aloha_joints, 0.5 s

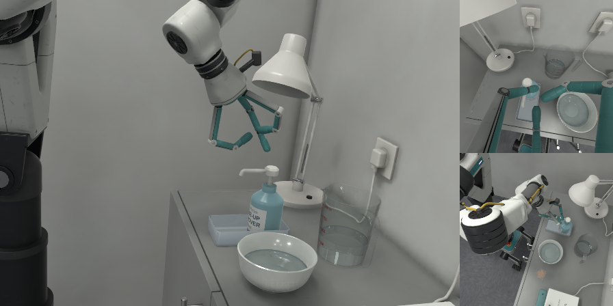R joints 124 14 -120 124 -119 57 46, 484 66 224, 61 21 -76, -10 -94 -34, 8, tips 0 0 200, 13 8 146, -14 8 146. Torso joints 485. Camera 279 -866 498, 13 95 -30, 99 -11 11
[2.168, 0.241, -2.087, 2.170, -2.069, 0.999, 0.795, 0.05, 0.000, 0.000, 0.200, 0.013, 0.008, 0.146, -0.014, 0.008, 0.146, 0.485]

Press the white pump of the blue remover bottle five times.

[2.062, 0.255, -2.116, 2.097, -2.256, 0.826, 0.729, 0.05, 0.000, 0.000, 0.200, 0.013, 0.008, 0.146, -0.014, 0.008, 0.146, 0.486]
